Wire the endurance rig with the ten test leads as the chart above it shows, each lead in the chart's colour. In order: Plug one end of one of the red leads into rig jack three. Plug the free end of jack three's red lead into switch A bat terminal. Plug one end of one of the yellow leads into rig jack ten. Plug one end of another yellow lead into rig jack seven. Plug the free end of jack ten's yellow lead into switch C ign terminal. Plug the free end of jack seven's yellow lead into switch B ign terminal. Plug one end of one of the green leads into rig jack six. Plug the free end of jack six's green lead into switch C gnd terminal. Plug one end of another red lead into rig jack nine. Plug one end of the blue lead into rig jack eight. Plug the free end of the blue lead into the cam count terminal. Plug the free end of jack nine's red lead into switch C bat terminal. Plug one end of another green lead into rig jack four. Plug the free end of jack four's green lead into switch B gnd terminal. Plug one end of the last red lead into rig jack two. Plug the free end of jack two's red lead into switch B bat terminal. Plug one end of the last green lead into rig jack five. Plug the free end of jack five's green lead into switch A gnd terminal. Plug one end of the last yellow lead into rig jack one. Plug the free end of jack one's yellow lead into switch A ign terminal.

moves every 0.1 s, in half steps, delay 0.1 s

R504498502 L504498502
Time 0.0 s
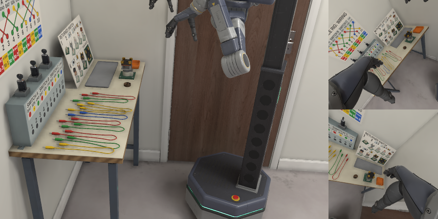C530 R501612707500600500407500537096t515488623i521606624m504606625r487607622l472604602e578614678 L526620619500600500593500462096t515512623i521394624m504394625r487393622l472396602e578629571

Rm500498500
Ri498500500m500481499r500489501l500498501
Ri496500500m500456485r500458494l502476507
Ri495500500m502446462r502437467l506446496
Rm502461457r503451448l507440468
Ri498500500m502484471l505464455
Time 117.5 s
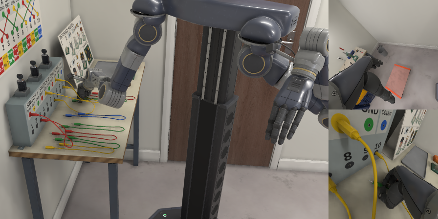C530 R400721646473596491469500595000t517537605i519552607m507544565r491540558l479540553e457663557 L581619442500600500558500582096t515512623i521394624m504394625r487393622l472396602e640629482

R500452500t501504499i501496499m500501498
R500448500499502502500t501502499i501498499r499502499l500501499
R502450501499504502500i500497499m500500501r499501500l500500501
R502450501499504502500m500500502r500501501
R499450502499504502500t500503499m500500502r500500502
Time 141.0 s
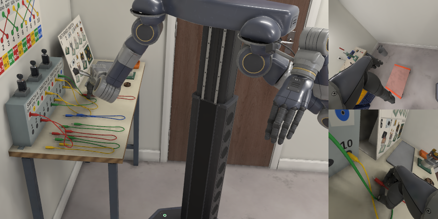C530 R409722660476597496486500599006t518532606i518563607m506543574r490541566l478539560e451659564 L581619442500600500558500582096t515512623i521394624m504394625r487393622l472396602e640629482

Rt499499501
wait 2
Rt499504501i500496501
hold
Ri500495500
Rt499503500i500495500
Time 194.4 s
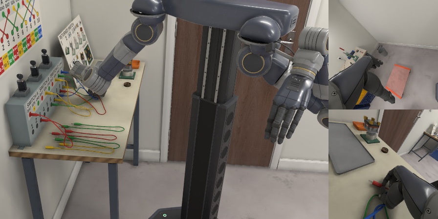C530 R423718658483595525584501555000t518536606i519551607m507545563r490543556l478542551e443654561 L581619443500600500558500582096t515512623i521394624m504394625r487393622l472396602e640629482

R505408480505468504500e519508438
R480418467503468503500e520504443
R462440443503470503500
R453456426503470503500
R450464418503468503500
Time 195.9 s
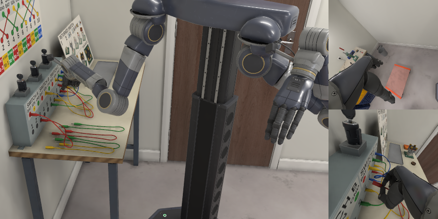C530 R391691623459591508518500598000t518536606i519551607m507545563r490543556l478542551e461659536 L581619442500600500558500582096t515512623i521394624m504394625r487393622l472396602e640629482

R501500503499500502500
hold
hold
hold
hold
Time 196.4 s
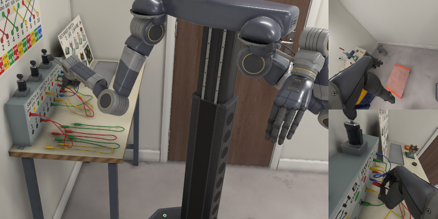C530 R391691623458591508518500598000t518536606i519551607m507545563r490543556l478542551e461659536 L581619442500600500558500582096t515512623i521394624m504394625r487393622l472396602e640629482

hold
hold
hold
hold
hold
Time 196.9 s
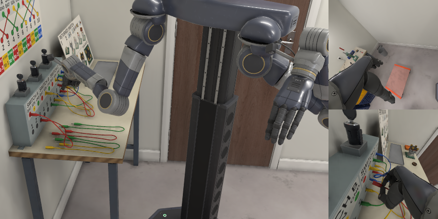C530 R391691623458591508518500598000t518536606i519551607m507545563r490543556l478542551e461659536 L581619442500600500558500582096t515512623i521394624m504394625r487393622l472396602e640629482

hold
hold
R496502505
R490504508500498500500
R486502507
R488502503
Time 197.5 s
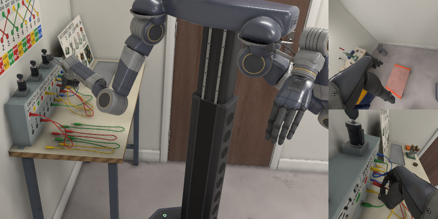C530 R389692624458591508518500598000t518536606i519551607m507545563r490543556l478542551e459659537 L581619442500600500558500582096t515512623i521394624m504394625r487393622l472396602e640629482

R490500502
R490498502
R492494503
R496490505
R496488505
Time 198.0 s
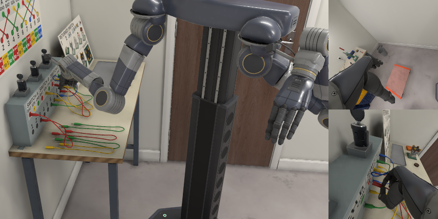C530 R387691624459591508518500598000t517536606i519551607m507545563r490543556l478542551e457658537 L582619442500600500558500582096t515512623i521394624m504394625r487393622l472396602e640629482

R494488504
hold
hold
hold
hold
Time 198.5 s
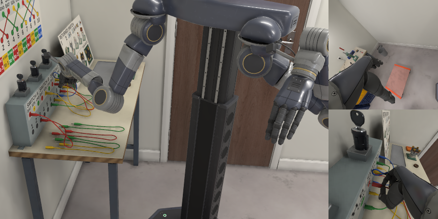C530 R387690625459591508518500598000t517536606i519551607m507545563r490543556l478542551e456657537 L582619442500600500558500582096t515512623i521394624m504394625r487393622l472396602e640629482

hold
hold
hold
hold
hold
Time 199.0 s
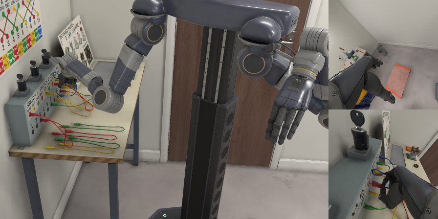C530 R387690625459591508518500598000t517536606i519551607m507545563r490543556l478542551e456657537 L582619442500600500558500582096t515512623i521394624m504394625r487393622l472396602e640629482

hold
hold
hold
hold
hold
hold
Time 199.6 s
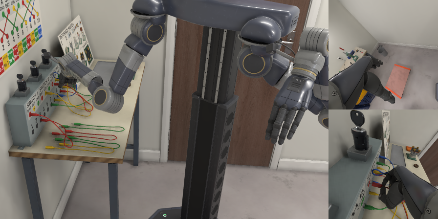C530 R387690625459591508518500598000t517536606i519551607m507545563r490543556l478542551e456657537 L582619442500600500558500582096t515512623i521394624m504394625r487393622l472396602e640629482

R489498499
R485496500
R483496499
R479498497
R475498497
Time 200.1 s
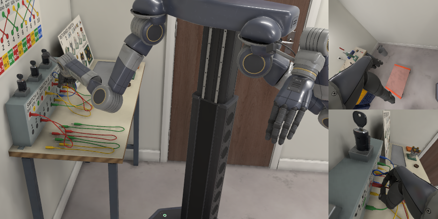C530 R386690625459591508518500598000t516536606i519551607m507545563r490543556l478542551e454656537 L582619442500600500558500582096t515512623i521394624m504394625r487393622l472396602e640629482

R473498496
R474498495
R482498496
R493498497
R504498500
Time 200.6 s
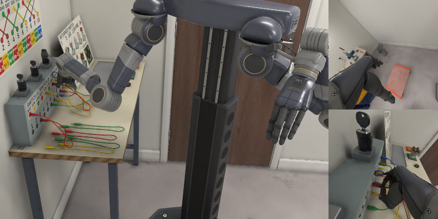C530 R384690625459591508518500598000t516536606i519551607m507545563r490543556l478542551e454656537 L582619442500600500558500582096t515512623i521394624m504394625r487393622l472396602e640629482

R506498501
hold
hold
hold
Rt502510495i502491495m500500501r500500501l500499501
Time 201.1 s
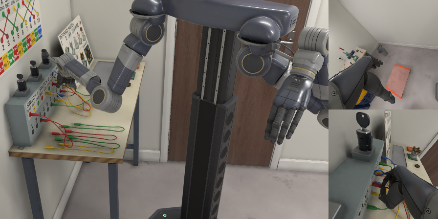C530 R384690624458591508517500598000t517536606i519551607m507545563r490543556l478542551e455657537 L581619442500600500558500582096t515512623i521394624m504394625r487393622l472396602e640629482

R502498501t501505498i500499498m500499505r500499502l501498503
Rt501498500i499507500m500499510r500498505l501499504
Rt501496501i499510500m500500506r500498508l501499504
Ri499509501m500500503l500499503
Ri499505501m500500502r500499505
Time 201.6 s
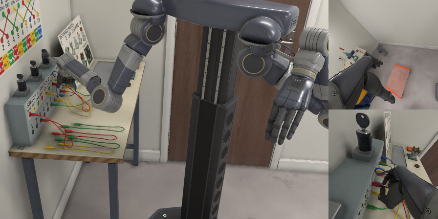C530 R385689624458591508518500598004t517533607i518561607m507544571r490540564l478540556e455657537 L581619442500600500558500582096t515512623i521394624m504394625r487393622l472396602e640629482

Rt500499500m500500503r500500502l500500502
hold
Ri500499500l501500502
R504500502
R508498502
R513494501l500499501
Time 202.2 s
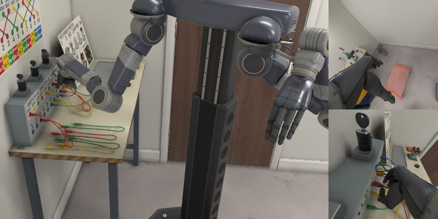C530 R385689624458591508518500598006t517532607i518562608m507544574r490540566l479540559e455657537 L581619442500600500558500582096t515512623i521394624m504394625r487393622l472396602e640629482

R517488501
R524478500l500500501
R522478501
R511488501
hold
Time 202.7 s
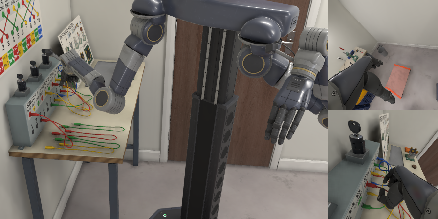C530 R390685624458590508518500598006t517532607i518562608m507544574r490540566l478539560e458658536 L581619442500600500558500582096t515512623i521394624m504394625r487393622l472396602e640629482

hold
hold
R516498490499498497500t500505500i501495500
R531500475
R533516451499498497500i501495500
R527536431498496495500i500495500e575518481
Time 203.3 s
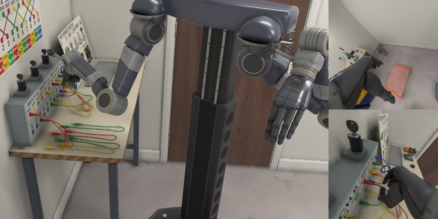C530 R394686620459591507517500599000t517536607i519557608m507544574r490540566l478539560e466661534 L581619442500600500558500582096t515512623i521394624m504394625r487393622l472396602e640629482

R522548424499494493500t500501500i500495500e577516485
R521554426499494493500t500502499i501495499e577514491
R521556426498494495500t500503500i501495499e571510493
R521554426498494495500t500504500i501495499
R521556426499494493500t500504500
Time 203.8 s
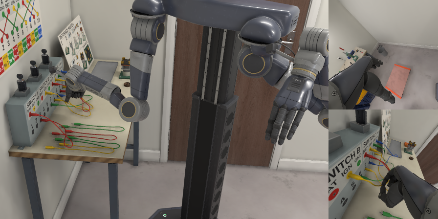C530 R400700599463593505511500599000t517538607i520551608m507544574r490540566l478539560e486664532 L581619442500600500558500582096t515512623i521394624m504394625r487393622l472396602e640629482

R519556430499494493500t500501499i500500499
R516554441499494493500t501503498i500499498m500500499r500500499l501500498
R512550459499496493500i500498498m500500498r500500498
R507538481498496495500m500500497r500500497l501500497
R502524496498494495500m500500497r500500497
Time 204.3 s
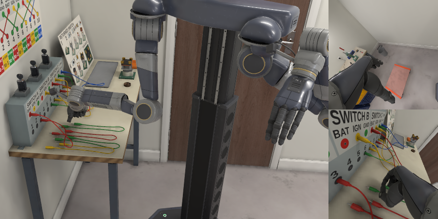C530 R405714583469595503506499600000t518539607i519551608m507544572r490540564l479539558e494663529 L582620442500600500558500582096t515512623i521394624m504394625r487393622l472396602e640629482

R500512504m500500497l500501498
Rr500501498
R499500502498500499500i500498499
Rl500500499
hold
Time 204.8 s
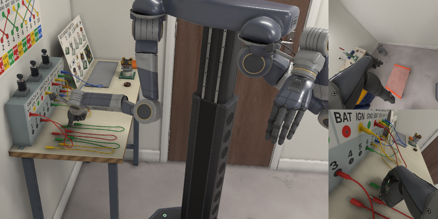C530 R405716583471596501504500600000t518539607i519551608m507544569r490541561l479540556e494663530 L582619442500600500558500582096t515512623i521394624m504394625r487393622l472396602e640629482

hold
hold
Ri500499499
hold
hold
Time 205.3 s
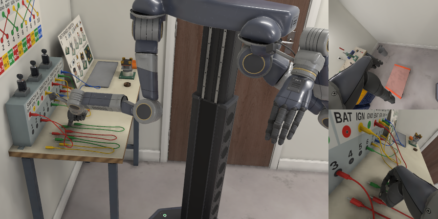C530 R405716583471596501504500600000t518540607i519551608m507544569r490541561l478540555e494663530 L582619442500600500558500582096t515512623i521394624m504394625r487393622l472396602e640629482

Rt500502499
hold
hold
hold
Ri501499499
